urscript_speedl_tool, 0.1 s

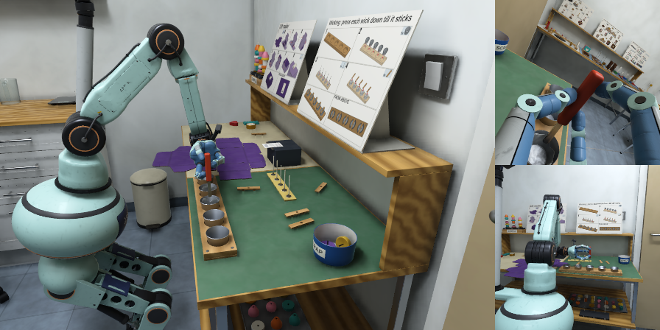R -115 353 873, 22 -2 -98, -98 -4 -21, 29, tips 0 -9 146, 23 18 148, -24 15 148. Base. Camera 503, 0 38 93, 100 1 0

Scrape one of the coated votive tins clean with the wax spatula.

speedl(in_tool([-0.109, 0.010, -0.004, 0.00, 0.03, 0.13]), a=5)
rq_move(230)
set_thumb([0.000, 0.000, 0.000])
set_index([0.000, 0.000, 0.000])
set_middle([0.000, 0.000, 0.000])
set_base([0.000, 0.000, 0.00])
